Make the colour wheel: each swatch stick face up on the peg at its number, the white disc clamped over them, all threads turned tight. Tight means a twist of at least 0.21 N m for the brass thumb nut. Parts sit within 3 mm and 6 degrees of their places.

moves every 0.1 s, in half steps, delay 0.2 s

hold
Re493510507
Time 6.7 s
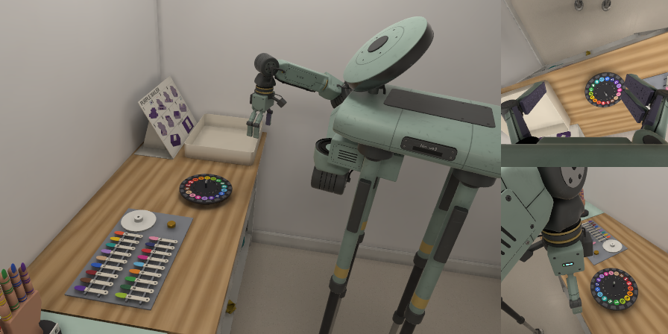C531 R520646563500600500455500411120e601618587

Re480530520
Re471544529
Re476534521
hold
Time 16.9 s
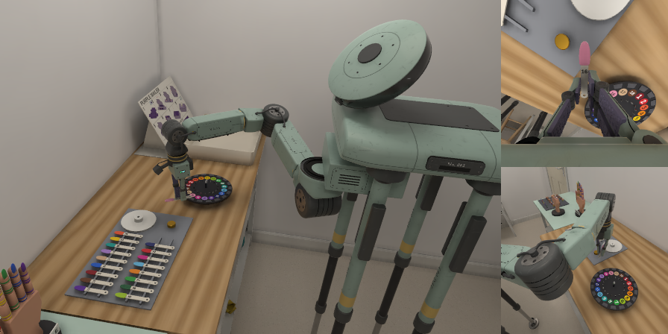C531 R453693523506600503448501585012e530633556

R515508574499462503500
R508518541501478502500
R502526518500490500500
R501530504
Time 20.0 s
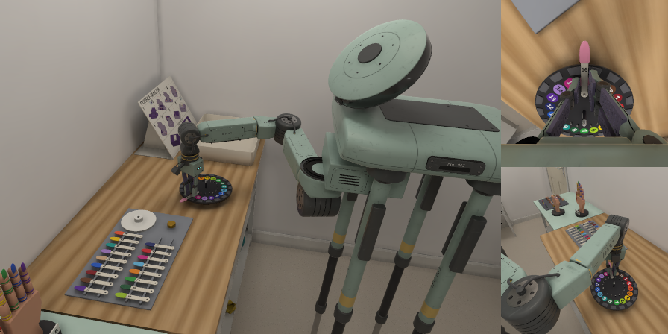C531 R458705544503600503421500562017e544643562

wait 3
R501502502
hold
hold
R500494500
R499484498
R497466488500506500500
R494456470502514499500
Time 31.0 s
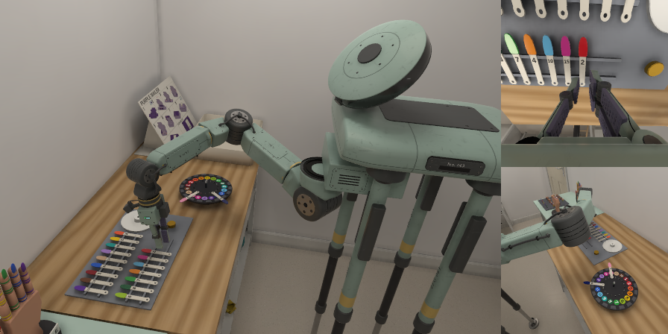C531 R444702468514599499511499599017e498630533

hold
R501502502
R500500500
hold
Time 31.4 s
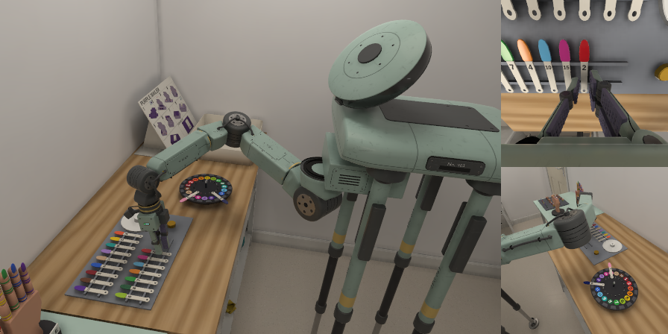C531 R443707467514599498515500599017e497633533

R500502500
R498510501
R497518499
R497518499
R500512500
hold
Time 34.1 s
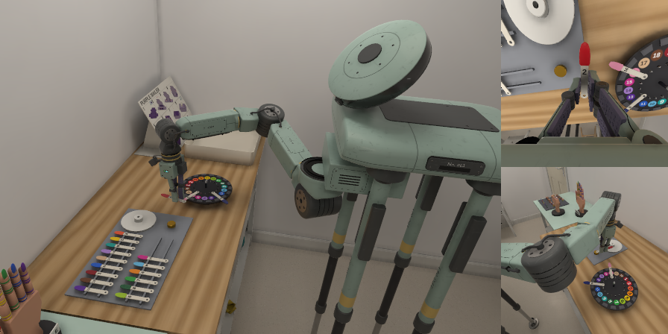C531 R448693517509600497531500595012e526632554

R514500644502514503500
R514502637505514504500
R513504617504512502500
R510508587502508503500
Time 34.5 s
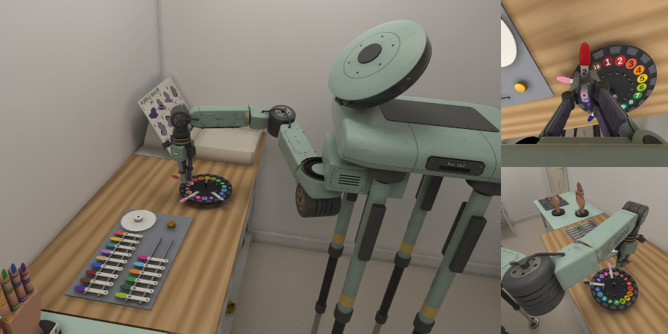C531 R452693552505600497542501591012e538634559

R504520550
R500532522503502501500
R498538504
R499538498
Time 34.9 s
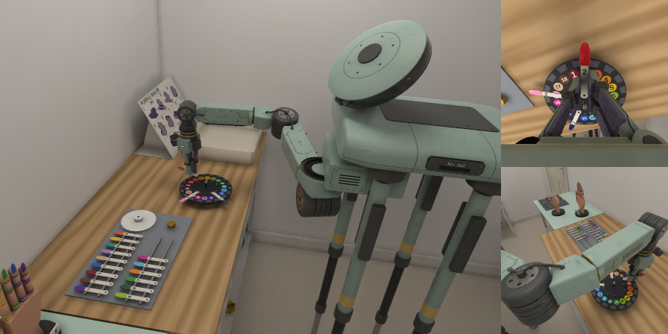C531 R453695567504600497547501588012e541637560

R499528498
R500514500
R499506498
hold
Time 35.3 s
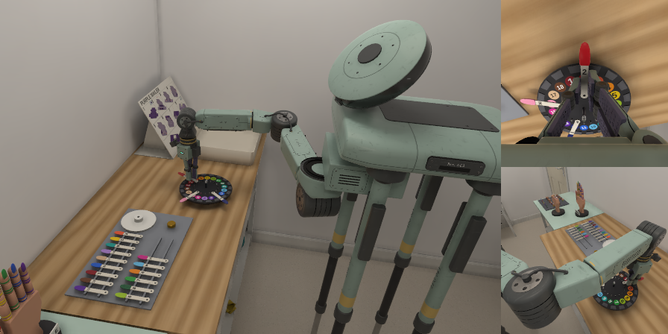C531 R453703568504600498547500588012e541640561

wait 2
R501504502
R501506502
R501508502
R500508500
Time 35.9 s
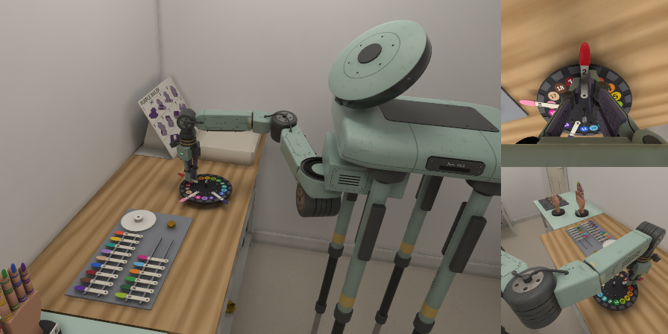C531 R453703568504600498547500588012e541640561

hold
hold
hold
R500500500500500500505
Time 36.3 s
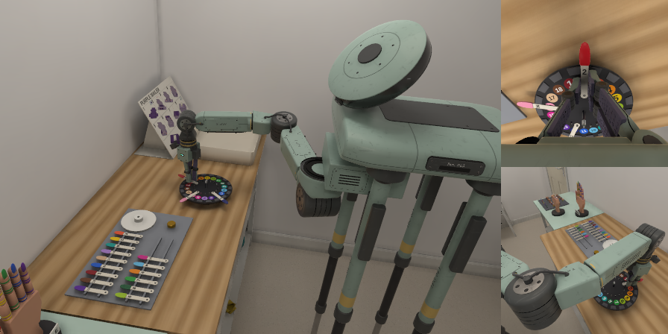C531 R453705568504600498547500588012e541641561

hold
hold
hold
hold
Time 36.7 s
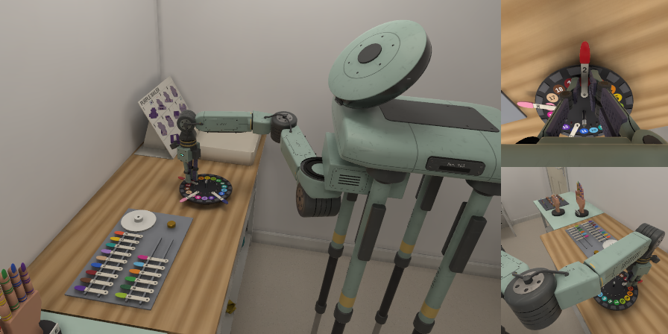C531 R453705568504600498547500588017e541641561

hold
R500494500
R499482498
R499466488500498500500
R498456472
R493454440499494498500
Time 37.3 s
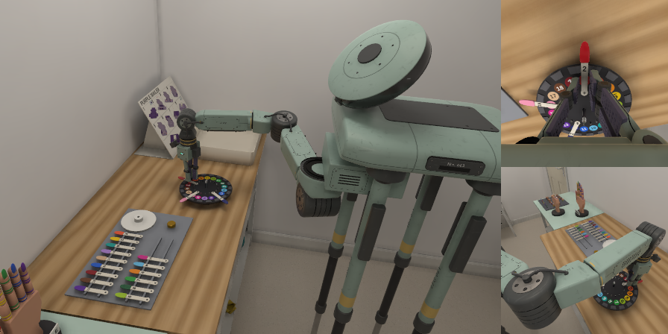C531 R453703568504600498547500588017e541640561

R489460411499492498500
R487476383498490497500
R485490373498488497500
R484498364498486497500
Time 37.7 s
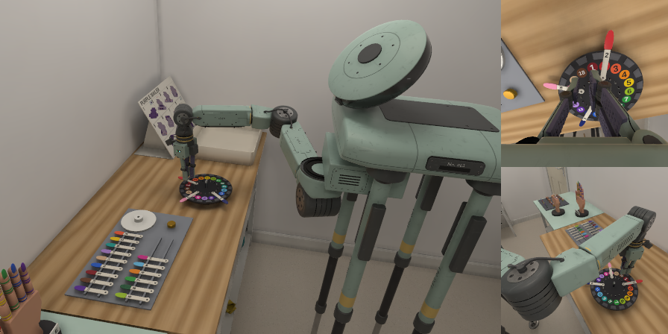C531 R452694554505600498543500590017e540635559

R486500363498488497500
R487500365498488497500
R485500366498488497500
R485500369498488497500
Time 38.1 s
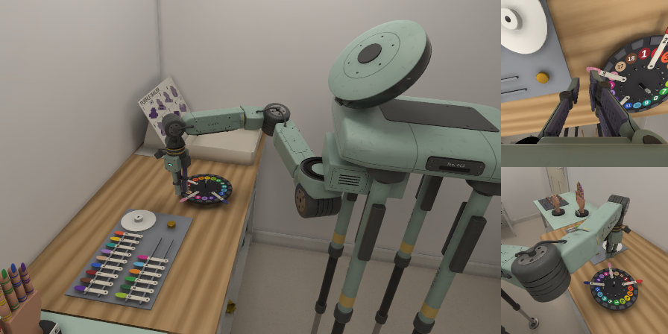C531 R449693526507600498535499594017e532632556

R484500364498488497500e427502462
R486500367498488497500
R485500366498488497500
R486506370498488497500
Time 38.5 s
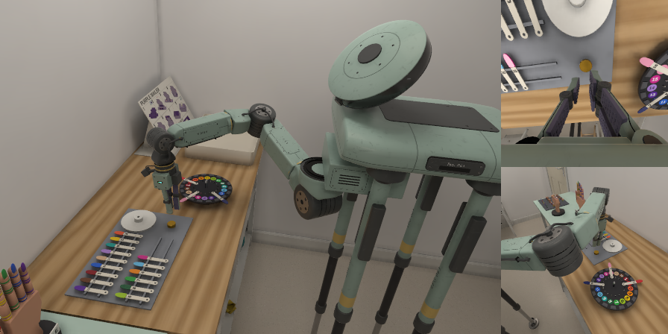C531 R446693498510599498526499596017e518630549

R486514367498488497500
R487530386498490497500
R490544408499492498500
R494552444
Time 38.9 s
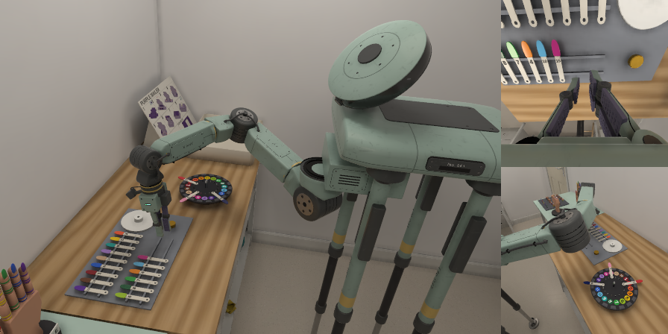C531 R443695471513599498518499598017e502631537

R497550471498498501500
R499536491498498501500
R499522498
R500508500
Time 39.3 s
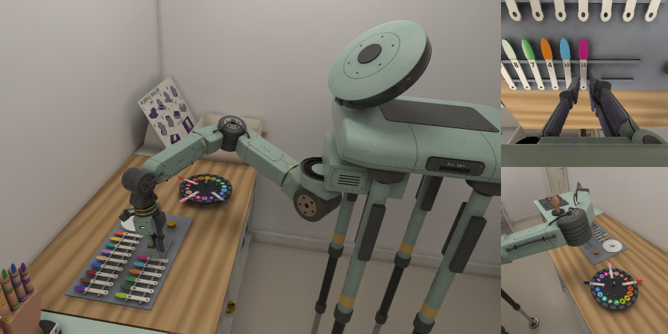C531 R442704460514599499515499599017e493635529

hold
hold
hold
hold
R498508501
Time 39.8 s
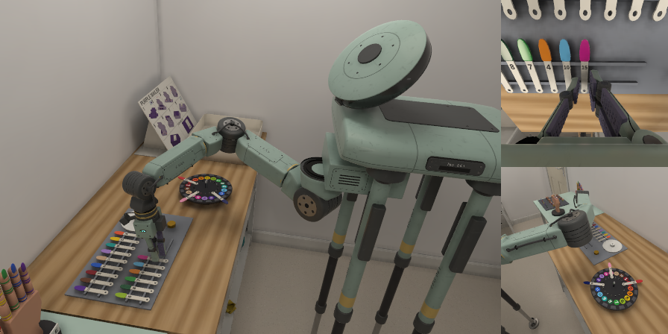C531 R442707460513599498514500599017e493637529

R498518501
R498520501
R500514500
hold
hold
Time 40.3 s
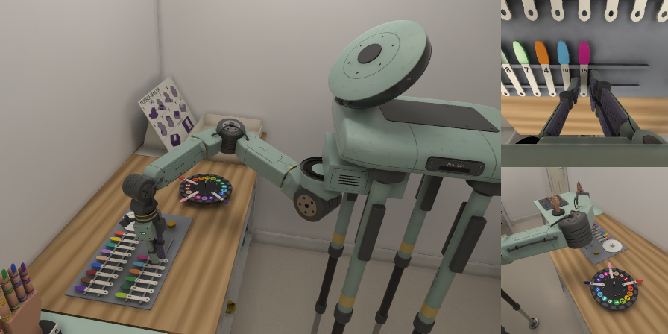C531 R442709460513599498514500599017e492638529

R500502500499500498492
hold
hold
hold
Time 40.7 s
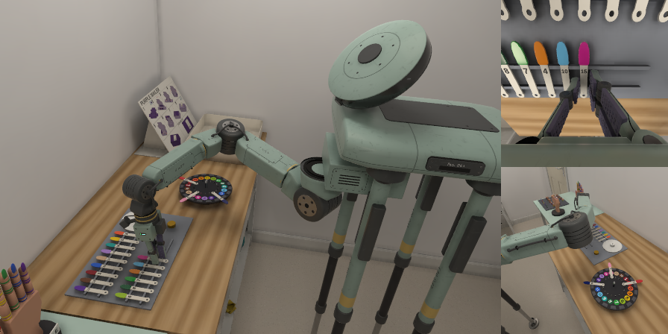C531 R442710460514599498514500599016e492638529

hold
hold
R499492498
R501478502
R503456512501494502500
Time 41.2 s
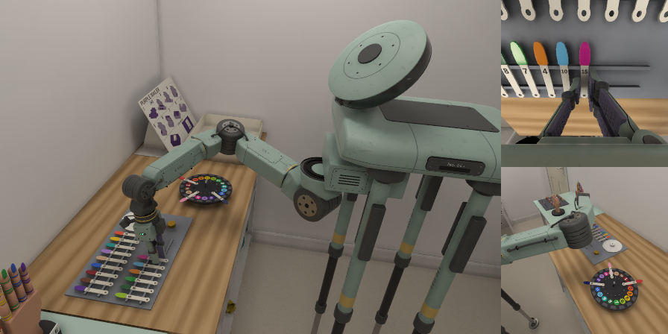C531 R442710460514599498514500599012e492639529

R508442531501486502500
R518434563499470503500
R527442595499454503500
R533460622499440503500
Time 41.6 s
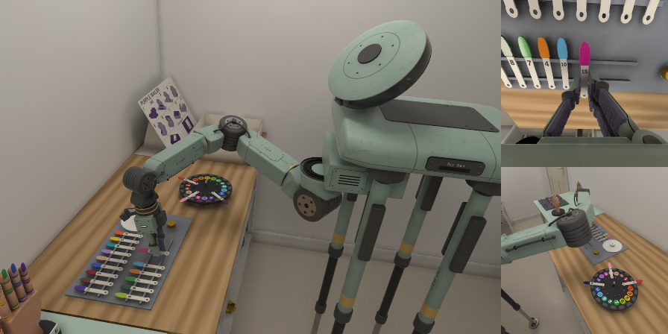C531 R443702463513599499510500600011e495634531

R538478636499432503500
R540492644499428503500
R540498644498428504500
R539500642498428504500
